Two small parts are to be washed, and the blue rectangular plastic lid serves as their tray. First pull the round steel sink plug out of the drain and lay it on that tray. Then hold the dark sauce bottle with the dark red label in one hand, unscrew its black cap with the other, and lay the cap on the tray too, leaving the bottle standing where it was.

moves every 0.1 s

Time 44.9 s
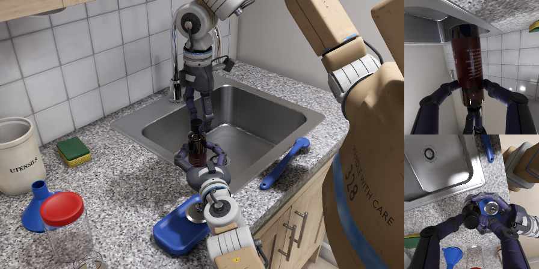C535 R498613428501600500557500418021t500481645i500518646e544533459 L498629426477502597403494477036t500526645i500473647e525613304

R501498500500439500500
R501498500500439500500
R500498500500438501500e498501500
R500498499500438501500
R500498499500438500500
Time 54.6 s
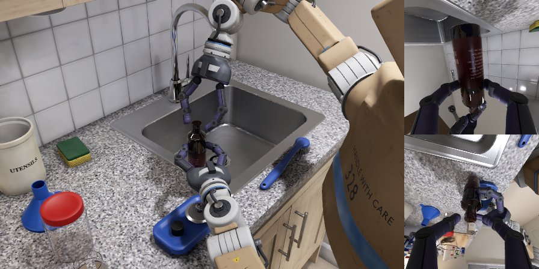C535 R498613428475588460585500447039t500472646i500527647e557561490 L498629426477502597403494477036t500527645i500474646e525613304

R501503499500500500500
hold
hold
hold
R502498500t500505500i500494500
R502498501
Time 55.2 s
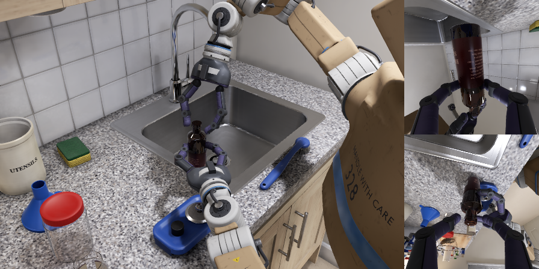C535 R498614428475588460585500447037t500473646i500527647e557562490 L498629426477502597403494477036t500527645i500474646e525613304

Rt500505500i500494500
Rt500505500i500494500
Rt500505500i500494500
Rt500505500i500494500
Rt500505500i500494500
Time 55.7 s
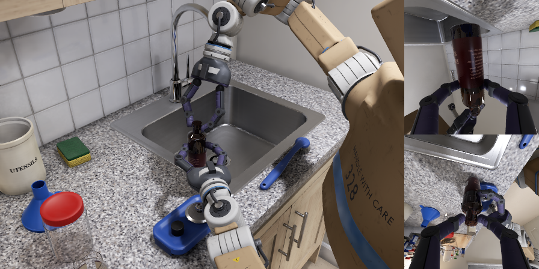C535 R498614428475588460585500447020t500481646i500518647e557562490 L498629426477502597403494477036t500527645i500474646e525613304

Rt500501500i500498499
Rt500512495i500481491 Lt500475491i500537482
Rt500523488i500465480 Lt500491498i500514496
Rt500531482i500456470 Lt500501500i500499500
Ri500458471 Lt500503500i500497500
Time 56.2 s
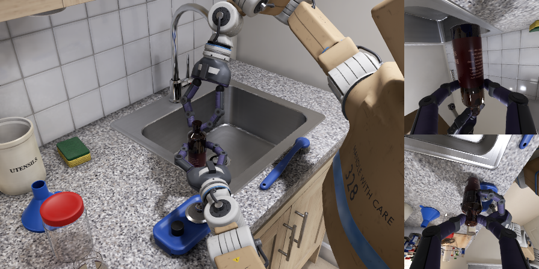C535 R498614428475588460585500447015t500484645i500515646e557562490 L498629426477502597403494477038t500528646i500473646e525613304

Ri500457471 Lt500505500i500496500
Lt500506500i500494500
Rt500529484
Lt500502500i500497500
L501499498t500505500i500494500
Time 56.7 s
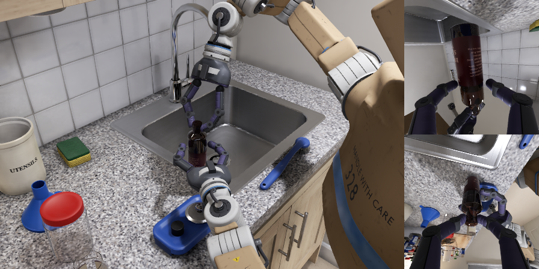C535 R498614428475588460585500447015t500484645i500515646e557562490 L498629426477502597403494477051t500535646i500466646e525613304

R501497499 L502498494t500514500i500486500
R500497500500501500500 L504498488
R496498503500503500500 L506497479t500509500
R491498506500506500500e500497499 L508496471i500496500
R484498511500511500500 L509494463
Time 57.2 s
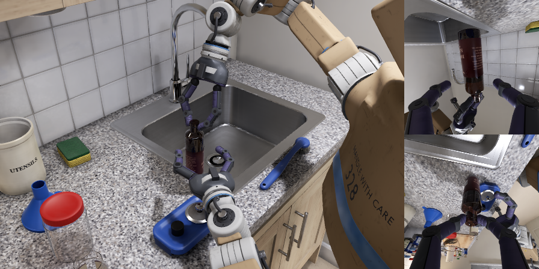C535 R496614430474588461583500444015t500484645i500515646e557562490 L500628418477502597403494477078t500548646i500453646e523613296

R478497516500515500500 L511494459e495494462
R474498519501518500500 L510495462
R471497521501519501500 L509496467
R470498522500520501500 L507497475
R470498522500520501500 L505497484
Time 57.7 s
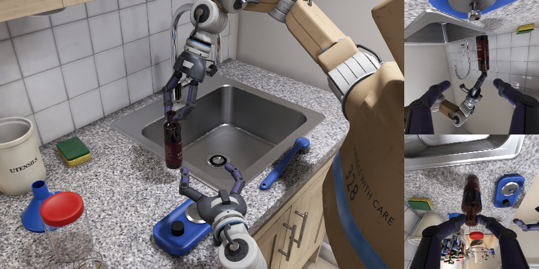C535 R482614440463588471562500422015t500484645i500515646e553560488 L504627401477502597403494477079t500548646i500452647e522611278

R469497522501520501500 L503498492
R469497522501520501500
R469498522500520501500
R469500521500520501500
R469501522501521501500e479493483
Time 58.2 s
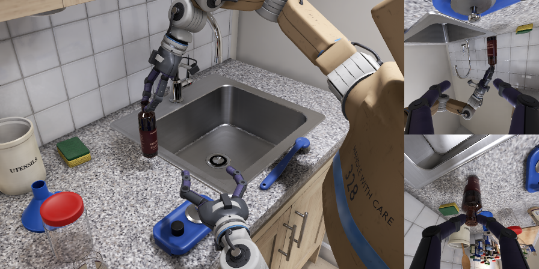C535 R465615453456588485531499405015t500484645i500515646e546558483 L504627399477502597403494477079t500548646i500452647e522611276

R469502522501520500500e479493481
R469502521500520501500
R470502521500520501500
R469502522501520501500
R469503522501520501500
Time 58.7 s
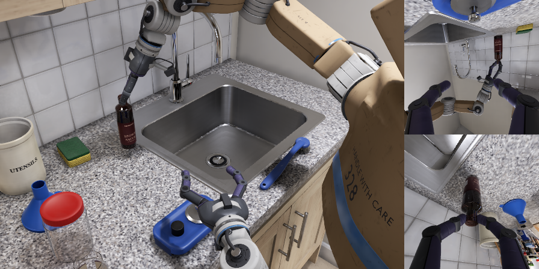C535 R448618465454589501496500400015t500484645i500515646e534556473 L504626399477502597403494477079t500548646i500452647e522611276

R471505520501519501500
R475506517501517501500
R482509512501512501500
R489511507500508501500
R495512504
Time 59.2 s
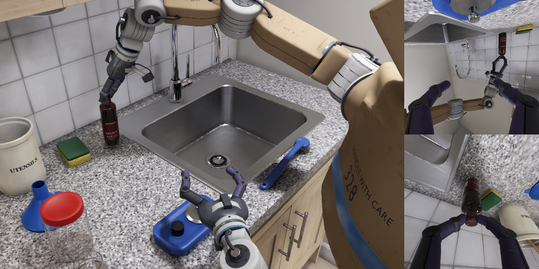C535 R436623474455588513471500404015t500484645i500515646e522561460 L504627399477502597403494477079t500548646i500452647e522611276

R499511501500502501500
R502507499
R503502498
hold
hold
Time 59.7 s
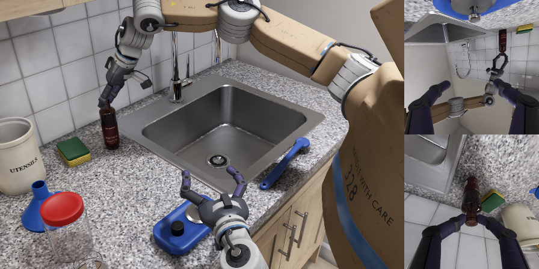C535 R435627474455588514469500405015t500484645i500515646e522563461 L504626399477502597403494477079t500548646i500452647e522611276

hold
hold
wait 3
R504499498
hold
hold
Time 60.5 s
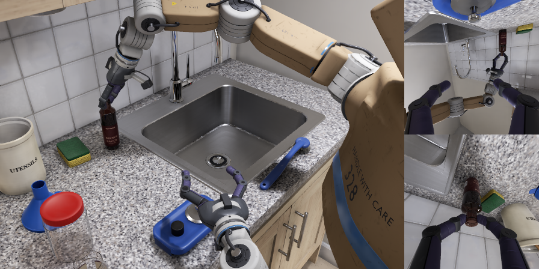C535 R435627474455588514470500405015t500484645i500515646e522563461 L504627399477502597403494477079t500548646i500452647e522611276

hold
R502499499t500523489i500466481
Rt500508497i500487495
Rt500499500i500501500
Rt500497500i500503500
Rt500495500i500504500
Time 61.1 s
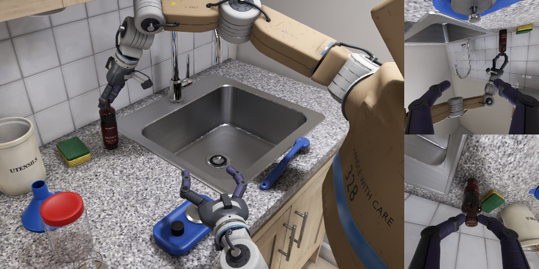C535 R435627474455588514470500405020t500481645i500518646e522563461 L504627399477502597403494477079t500548646i500452647e522611276

Rt500492500i500508500
Rt500493501
Rt500497501i500505500
R502497499t500494501i500507500
R503494499t500483500i500517500
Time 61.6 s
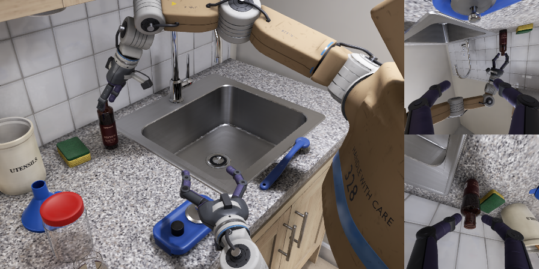C535 R435627474455588514470500405039t500472646i500527646e522563461 L504627399477502597403494477079t500548646i500452647e522611276

R503490498t500483500i500517500
R505484498
R507478497
R512474495
R519473492
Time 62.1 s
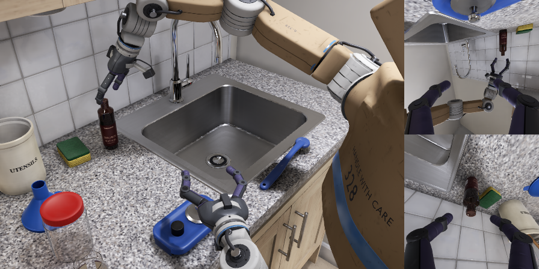C535 R438617473455588514470500405069t500457646i500542646e524559461 L504627399477502597403494477079t500548646i500452647e522611276

R529475490
R535477489
R536480488
R533484488e520486512
R525489491e515486505
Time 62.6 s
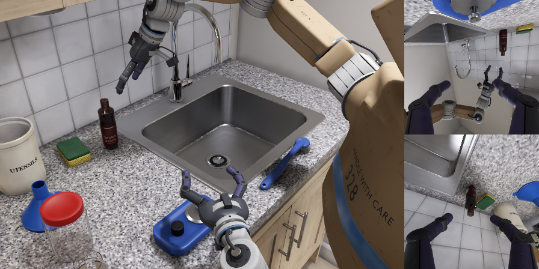C535 R454608468454588514470500405069t500457646i500542646e536551471 L504627399477502597403494477079t500548646i500452647e522611276

R517493494500500499500e509491502
R509496496
hold
hold
hold
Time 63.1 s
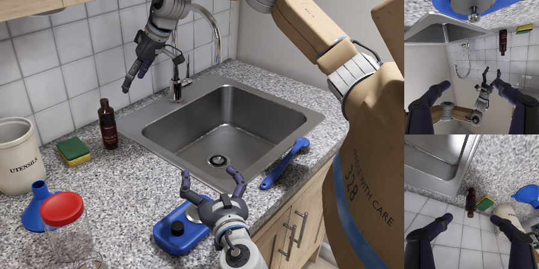C535 R457607467455588514470500405069t500457646i500542646e539549472 L504627399477502597403494477079t500548646i500452647e522611276

R502498499
hold
hold
R501498499
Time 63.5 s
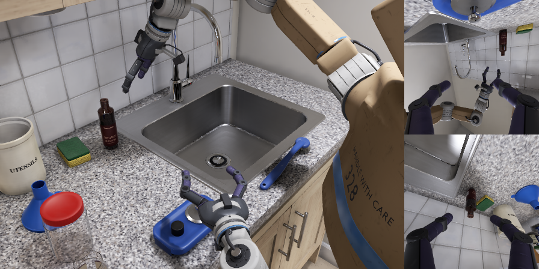C535 R457607467455588514470500405069t500457646i500542646e539549473 L504627399477502597403494477079t500548646i500452647e522611276

hold
hold
hold
hold
hold
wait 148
done
